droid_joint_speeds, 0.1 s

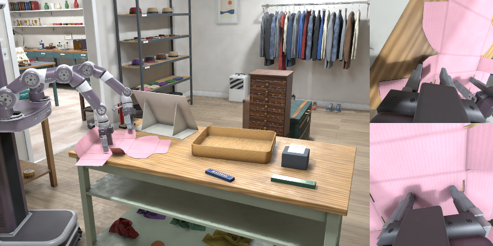R joints -19 55 18 75 -4 26 23, 522 -40 796, 10 0 -99, -1 -100 0, 94. L joints 6 71 -3 66 34 45 -36, 621 162 842, 15 -39 -91, -12 -92 37, 47. Torso joints 706. Base. Camera 1036 -1930 1514, -3 95 -30, 100 3 -2

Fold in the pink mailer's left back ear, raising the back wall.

[0.00, 0.01, 0.00, -0.01, 0.00, 0.01, 0.00, 0.00, 0.03, 0.03, -0.04, -0.11, 0.23, 0.32, -0.05, 0.51, -0.001, 0.000, 0.000, 0.00]
